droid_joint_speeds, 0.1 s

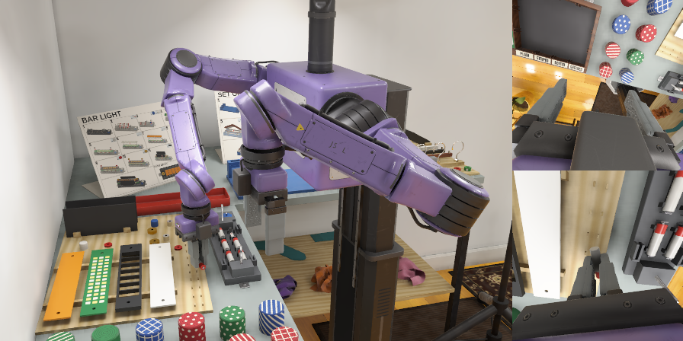R joints 107 -3 51 98 -59 -57 2, 384 51 880, 1 0 -100, -98 -22 -1, 13. L joints 154 102 51 124 -18 -157 95, 350 422 1132, 0 0 -100, 0 -100 0, 94. Torso joints 818. Base. Camera 613 1154 1540, -30 -88 -36, -94 33 -1

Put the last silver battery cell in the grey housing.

[0.01, 0.29, 0.06, 0.37, -0.26, -0.07, -0.81, 1.00, 0.00, -0.01, 0.01, 0.00, 0.01, 0.00, 0.01, 0.00, -0.001, 0.000, 0.000, 0.00]
